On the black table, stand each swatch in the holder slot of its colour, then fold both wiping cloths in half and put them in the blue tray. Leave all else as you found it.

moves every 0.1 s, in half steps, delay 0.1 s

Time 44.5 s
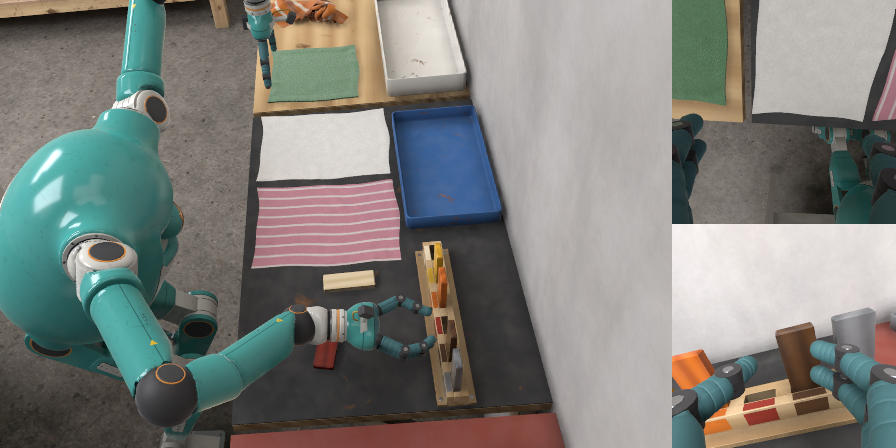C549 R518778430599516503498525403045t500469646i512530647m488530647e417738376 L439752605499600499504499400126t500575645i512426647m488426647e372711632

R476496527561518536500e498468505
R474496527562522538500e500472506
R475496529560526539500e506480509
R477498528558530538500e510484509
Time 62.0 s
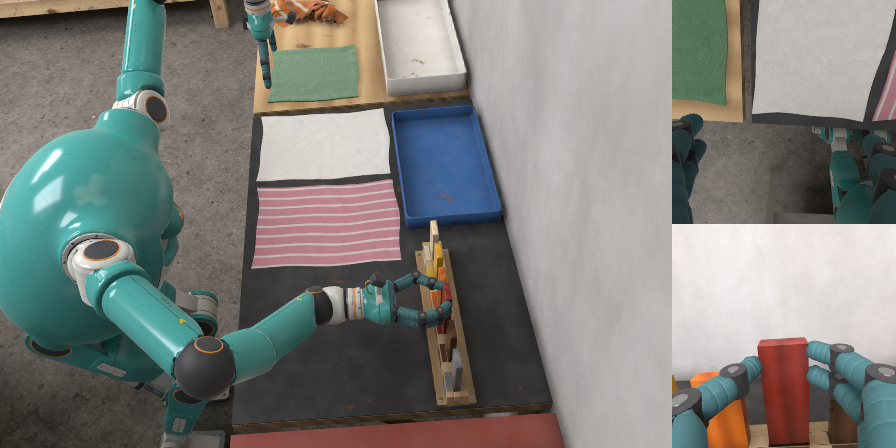C549 R527774442600500503503501400035t500474645i512526647m488526647e430737386 L439752605499600499504499400126t500575645i512426647m488426647e372711632

R500520500
R500524500
R500522500
R500518500
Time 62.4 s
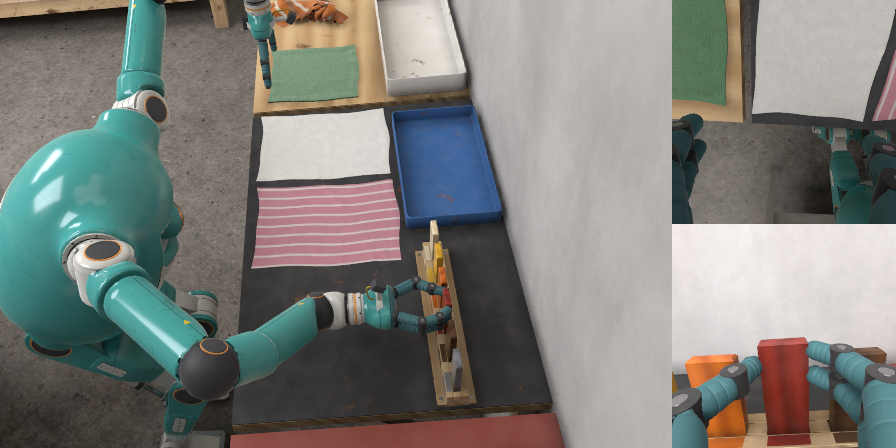C549 R527778441600500503503501400035t500474645i512526647m488526647e432740387 L439752605499600499504499400126t500575645i512426647m488426647e372711632

R500512500
R500508500
hold
hold
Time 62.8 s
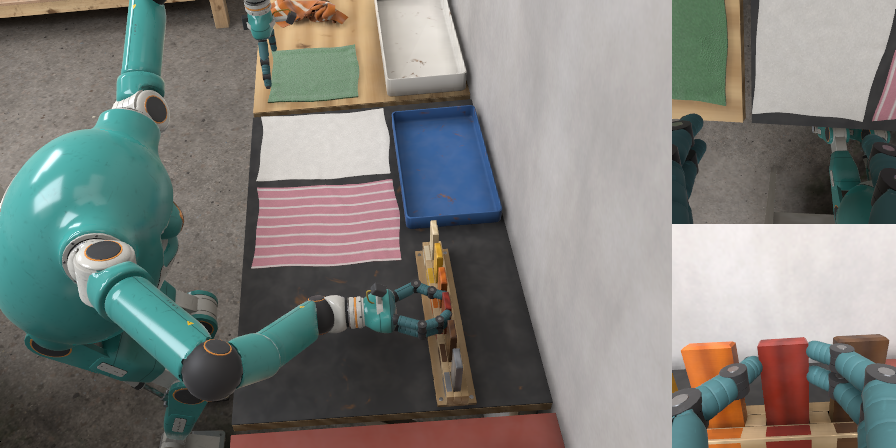C549 R527781441600500503503501400035t500474645i512526647m488526647e432741387 L439752605499600499504499400126t500575645i512426647m488426647e372711632

hold
Le505512507
Le517534517
L501500502e524546523
L499500503e523542519
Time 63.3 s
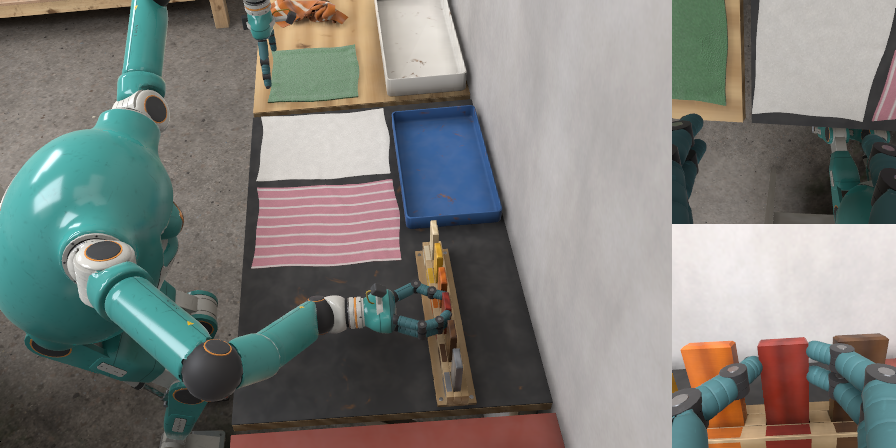C549 R527781441600500503503501400035t500474645i512526647m488526647e432741387 L439752605500600499504499400126t500575645i512426647m488426647e373714634

Le516530513
Le512522508
hold
Le503508503
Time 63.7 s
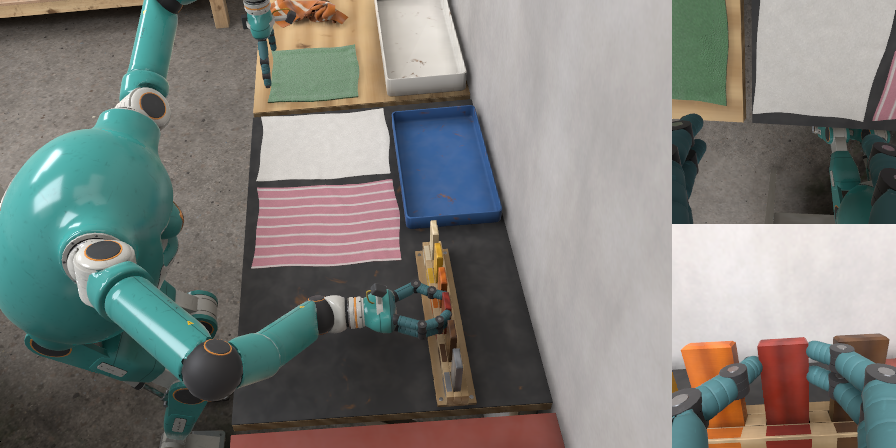C549 R527781441600500503503501400035t500474645i512526647m488526647e432741387 L439752605500600499504499400126t500575645i512426647m488426647e377721637

L501502502500498500500e503508503
Le503508503
L500500500
hold
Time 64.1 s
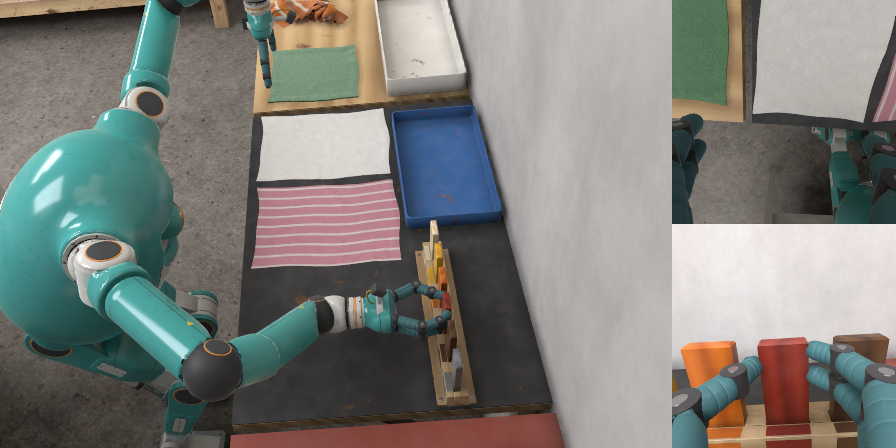C549 R527781441600500503503501400035t500474645i512526647m488526647e432741387 L439752605500600499505499400126t500575645i512426647m488426647e378723637

L498500501e501502504
L498500501498500501500e501504504
L500500500e501504502
Le501504502
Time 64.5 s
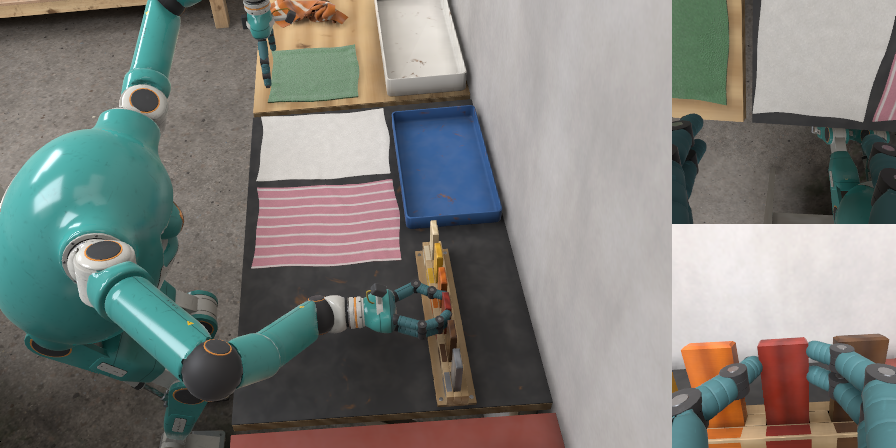C549 R527780441600500503503501400035t500474645i512526647m488526647e432741387 L439752605499600499505499400126t500575645i512426647m488426647e378723638

hold
L500500500
R498500501t500512497i500489497m500490497 L500502496t500496500i500504500m500504500
R491498499t500504499i500496499m500496499 L501508474500496500500t500488500i500512500m500512500
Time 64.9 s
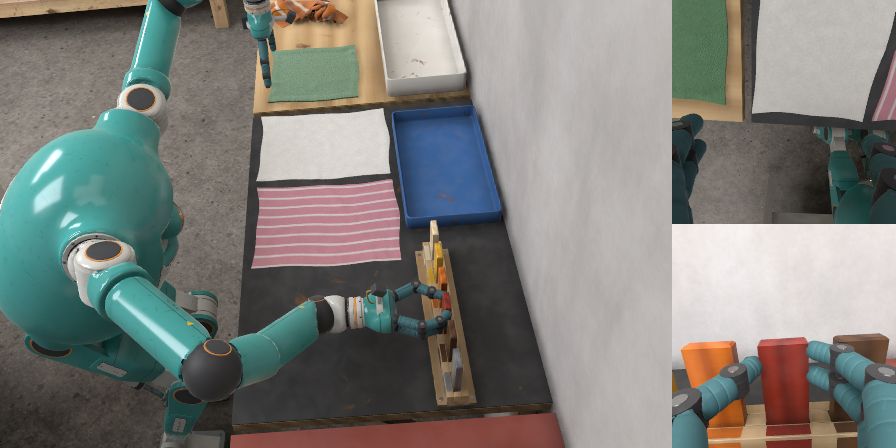C549 R527781441600500503503501400035t500474645i512526647m488526647e432741387 L439752605499600499504499400126t500575645i512426647m488426647e378723638

R480496499501500502500t500499500i500501500m500501500 L501512448500488500500t500488500i500512500m500512500
R466492501504500505500t500498500i500502500m500502500 L503516421500474500500t500490500i500511500m500511500e542500492
R452488504509500512500t500498500i500504500m500504500 L505518403498462501500t500493500i500511500m500511500e555492487
R450484505518502525500t500496500i500505500m500505500 L505520386498448501500t500495500i500511500m500511500e573488478
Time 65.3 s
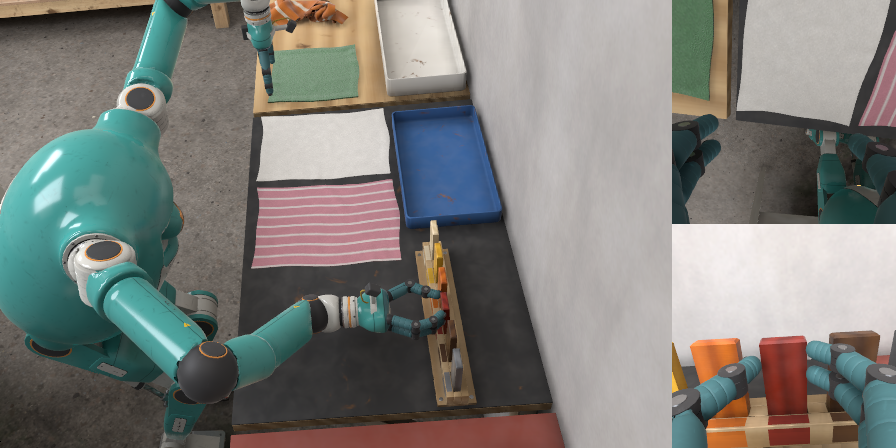C549 R523780441600502503503502400037t500472645i512526647m488527647e430740385 L439754595499600499513500401106t500562646i512439647m488439647e383724637

R451484506527504537500t500496500 L503522381501442502500t500495500i500511500m500511500e587492470
R449484512537508546500 L504524385499438503500t500494500i500511500m500511500
R445486513542514552500 L504522385498434501500t500492500i500511500m500511500
R441486514545518555500 L504522385498432501500t500491500i500511500m500511500e586482445
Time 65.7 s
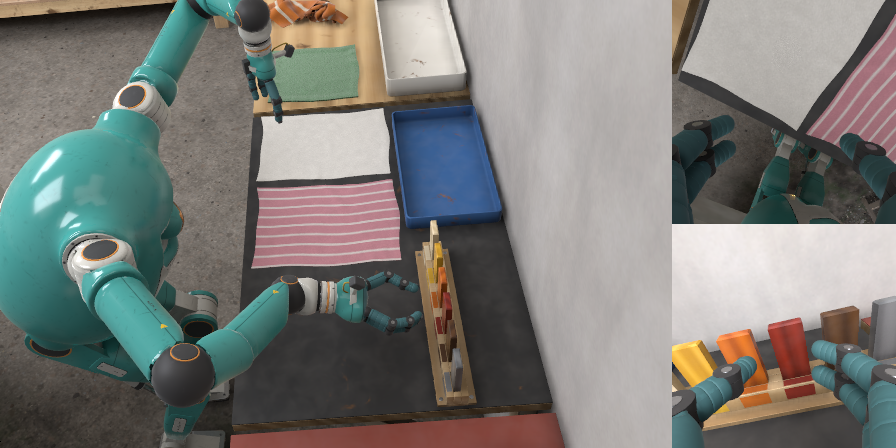C549 R512777443597526503497521402046t500468645i512531647m488531647e423732381 L440759570499600500552501414085t500555646i512453647m488453647e402722631

R439488513545522555500 L504522385498432501500t500491500i500512500m500512500e584476430
R437488514542528557500 L504524385499432503500t500491500i500505500m500505500e582480425
R434490517539532556500 L504526385499432503500t500492500i500505500m500505500e579482415
R432488518536536554500 L505528386501434502500t500491500
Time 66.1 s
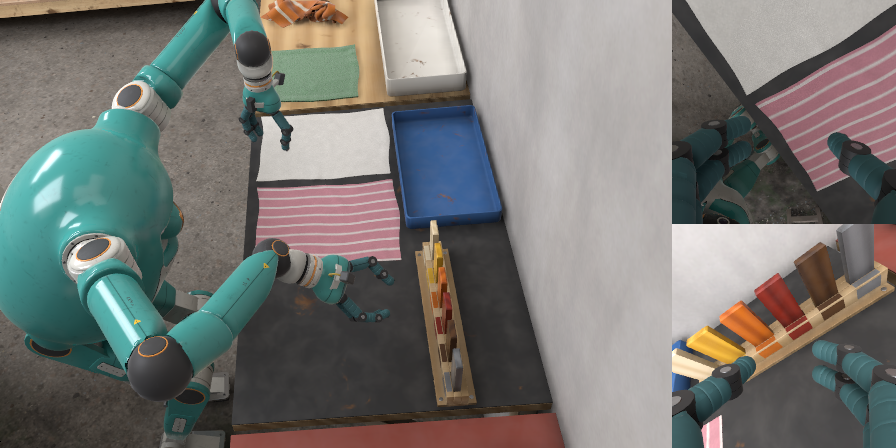C549 R498775445579561502468544416047t500468645i512531647m488531647e417724379 L441763545499600500586501449062t500544646i512465647m488465647e421718617

R429488517533540556500 L504530389501438502500t500497499i500504499m500504499
R424490519529544557500 L504532400498448501500t500486497i500513497m500513497
R420490521524546555500e513470523 L504534417498460501500t500498500i500501500m500501500
R416490522519550553500 L503534441498476501500t500488498i500506499m500506499e531514447
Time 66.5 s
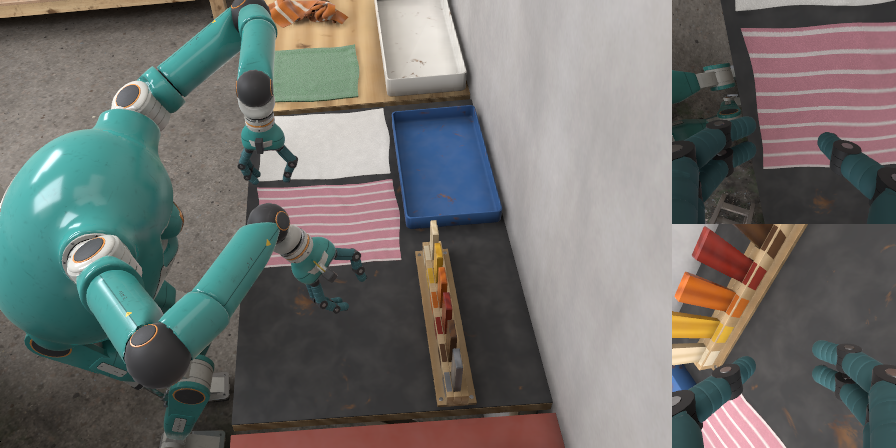C549 R482773449549587502430541442047t500468645i512531647m488531647e418719382 L442770522498600501600502492047t500535645i512471646m488471646e435715597

R410492522514552552500 L501530463t500502501i500494501m500494501
R406496522509552550500 L500518483499498498500
R405498520504548543500 Li500495501m500495501
R413504519502538532500
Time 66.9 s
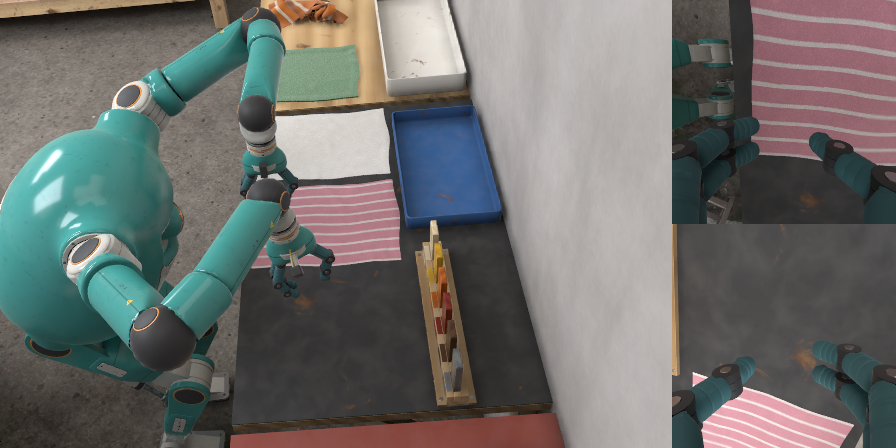C549 R462771454514599501404514476047t500468645i512531647m488531647e420715386 L443776513498600500600502503044t500531645i512471646m488471646e440718588

R429514515500528517500
R451524511499516509500e497496499
R470528505
R486520503
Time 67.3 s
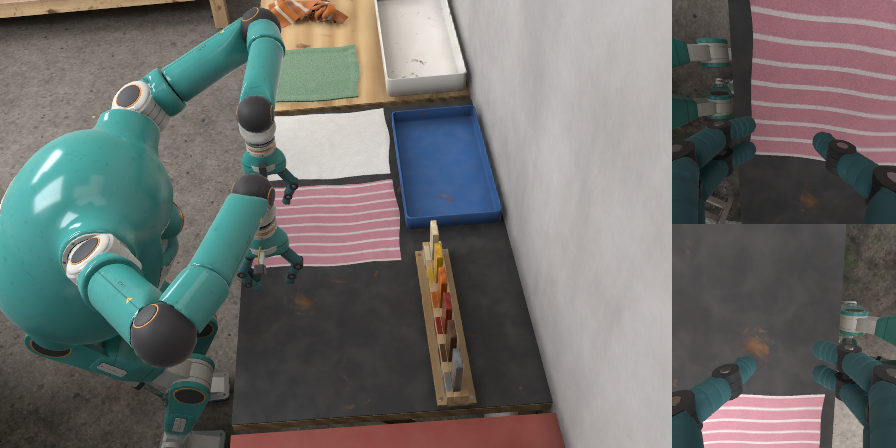C549 R446774457499600500400499497047t500468645i512531647m488531647e420714386 L442776513499600500600501503047t500533646i512469647m488469647e440718588

hold
R500502500
hold
hold
B503503500
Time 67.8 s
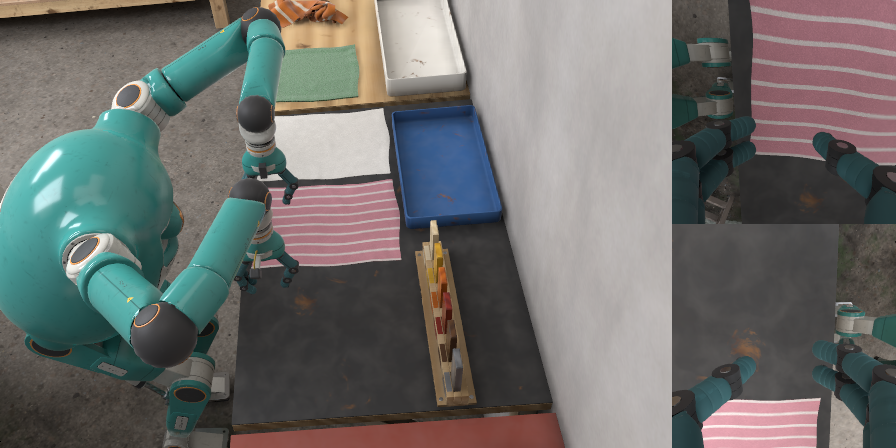C549 R444776457498600500400498497047t500468645i512531647m488531647e421714386 L443776513499600500600501502047t500533646i512469647m488469647e440718588

B507509500
L503502501 B511516499
B515523499
B518528499
